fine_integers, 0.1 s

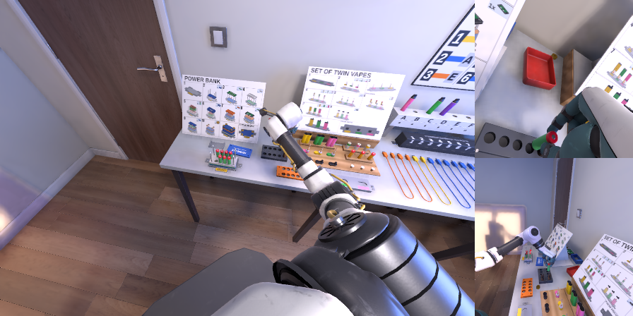R 476 -557 98, 0 0 -100, 55 -84 0, 4, tips 15 33 124, 16 58 125, 7 45 63, -10 43 56, -22 42 51. Base. Head -32 47. Camera 76 -48 646, 55 -36 -75, -53 -85 2
47593,-55669,9845,30074,8950,36,362,1524,3298,12399,1573,5838,12535,653,4481,6269,-996,4297,5588,-2183,4188,5055,0,0,0,-5601,8202

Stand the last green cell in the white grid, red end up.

49270,-52794,13564,29712,10127,38,8,1620,4463,12033,1738,4637,12127,644,4499,6339,-1007,4321,5580,-2146,4189,5045,-12,-5,-2,-5588,8207
